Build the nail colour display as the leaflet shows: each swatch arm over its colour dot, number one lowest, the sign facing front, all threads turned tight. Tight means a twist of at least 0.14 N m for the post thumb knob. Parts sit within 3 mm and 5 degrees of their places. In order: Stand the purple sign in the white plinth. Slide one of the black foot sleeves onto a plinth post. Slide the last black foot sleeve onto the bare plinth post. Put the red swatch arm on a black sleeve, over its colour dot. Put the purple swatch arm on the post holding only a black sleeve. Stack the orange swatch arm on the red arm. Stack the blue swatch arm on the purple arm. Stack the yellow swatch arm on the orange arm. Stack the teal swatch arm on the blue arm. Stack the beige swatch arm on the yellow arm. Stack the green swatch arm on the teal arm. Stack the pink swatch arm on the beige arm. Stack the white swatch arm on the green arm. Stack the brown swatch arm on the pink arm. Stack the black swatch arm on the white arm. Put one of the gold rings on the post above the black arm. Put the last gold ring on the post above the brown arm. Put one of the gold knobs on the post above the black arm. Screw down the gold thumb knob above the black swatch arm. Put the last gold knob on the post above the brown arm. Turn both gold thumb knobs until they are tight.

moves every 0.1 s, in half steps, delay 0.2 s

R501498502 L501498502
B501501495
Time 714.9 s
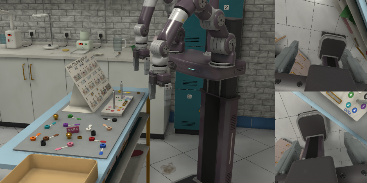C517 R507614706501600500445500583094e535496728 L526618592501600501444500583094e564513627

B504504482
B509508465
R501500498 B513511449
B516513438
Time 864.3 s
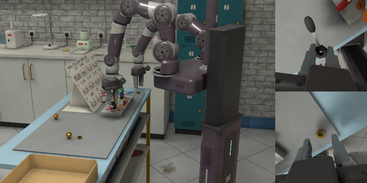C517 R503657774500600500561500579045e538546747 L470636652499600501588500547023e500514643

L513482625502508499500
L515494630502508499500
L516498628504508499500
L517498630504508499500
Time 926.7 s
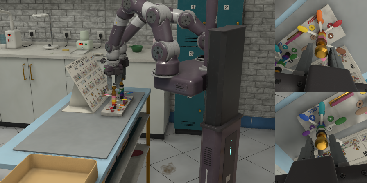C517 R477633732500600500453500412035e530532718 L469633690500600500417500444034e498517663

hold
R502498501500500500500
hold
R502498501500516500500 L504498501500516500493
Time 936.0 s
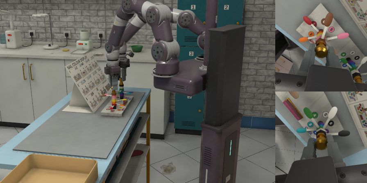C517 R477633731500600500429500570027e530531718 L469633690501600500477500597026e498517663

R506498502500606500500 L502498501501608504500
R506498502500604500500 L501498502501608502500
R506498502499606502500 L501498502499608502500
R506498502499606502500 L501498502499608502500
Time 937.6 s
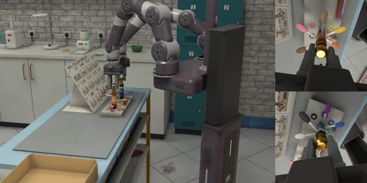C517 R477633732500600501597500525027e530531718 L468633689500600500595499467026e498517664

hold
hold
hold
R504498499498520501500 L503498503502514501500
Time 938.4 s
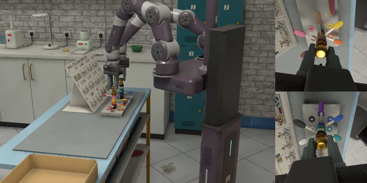C517 R477633732500600500600500492027e530531718 L468633689500600500584500446027e498517664

hold
R504498499500512500500
R504498499500522500500
R504498499500518500500
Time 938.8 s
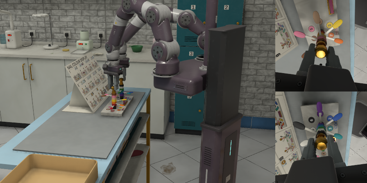C517 R477633732500600501599500489027e530531718 L468633689500600499583500444026e498517664

hold
hold
L504498501500500500500
hold
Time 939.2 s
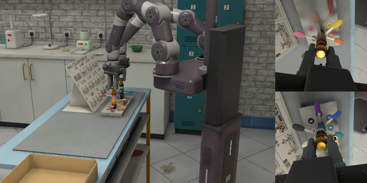C517 R477633731500600501598500480027e530532718 L468633689500600499583500444026e498517664

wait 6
R504498501500502500512 L504498501500500500512
hold
hold
R504482501 L501484496502502499500
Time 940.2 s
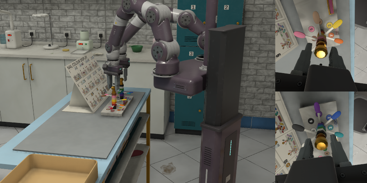C517 R478633732500600501598500479039e530532718 L469633690500600499583500444038e498517664

R505458504500500500516 L500460492507506498516
R517440520 L497468476514524489500
R535434542 L493502454521548479500
R546436562498500499505 L484498449521548479505
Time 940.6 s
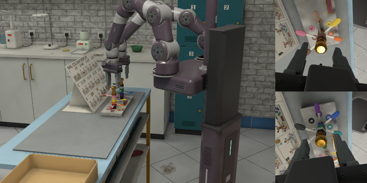C517 R479626733500600501598500479055e533527718 L468628688503600504578500437054e498514659

R551440572 L473448465511522493500
R552448570 L475400478496492507500
R545458558500500500500 L489378482483470516500
R533474535 L515400471480462517500
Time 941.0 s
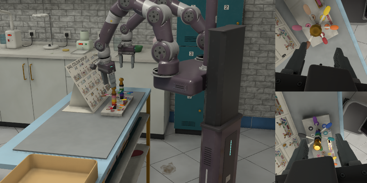C517 R488614747500600500598500479060e542517724 L463620680511599512566501425059e497510651

R516486515 L545456449483466514500
L559504436489478507500
L553522443493488502500
L534518462496494501500e511492491
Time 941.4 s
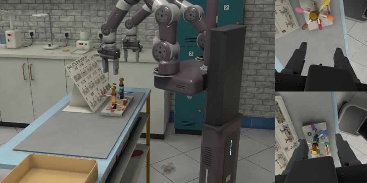C517 R492610752500600499598500479060e545515726 L470608671500600502581501442059e511501644

Re498498501 L518510482e500494500
hold
L504498501500500500500
hold
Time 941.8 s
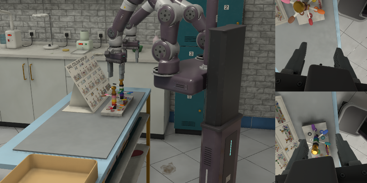C517 R492611752500600500598500479060e544515726 L474611666500600501583500444059e513500643

hold
hold
L502500499
R502502501
hold
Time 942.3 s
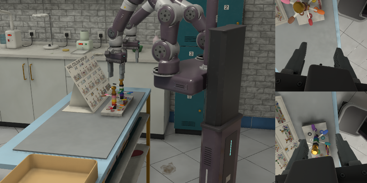C517 R492610751500600500598500479060e544515726 L474611666500600501583501444059e513499642

R502500499
hold
hold
hold
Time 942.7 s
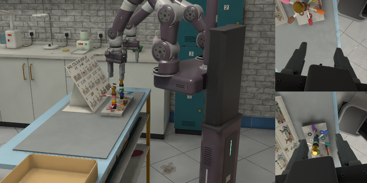C517 R492611752500600500598500479060e544515726 L474611666500600501583501444059e513500642

hold
hold
hold
hold
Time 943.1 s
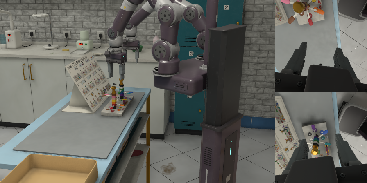C517 R492611752500600500598500479060e544515726 L474611666500600501583501444059e513500642

hold
hold
hold
hold
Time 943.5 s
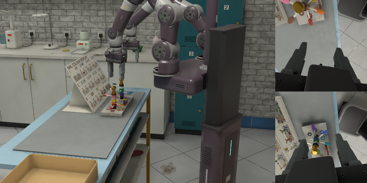C517 R492611752500600500598500479060e544515726 L474611666500600501583501444059e513500642

done
